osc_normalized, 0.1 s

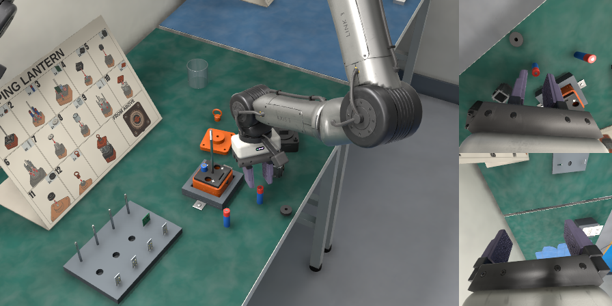R 576 -150 359, 0 0 -100, 0 100 0, 94. L 170 200 70, 18 18 -97, 71 -71 0, 30. Base. Camera 1008 584 1046, -63 -34 -70, -47 88 -1

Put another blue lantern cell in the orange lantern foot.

[0.000, 0.000, 0.000, 0.000, 0.000, 0.000, -1.00, 0.000, 0.000, -0.025, 0.000, 0.000, 0.000, 0.36, 0.000, 0.000, 0.000]
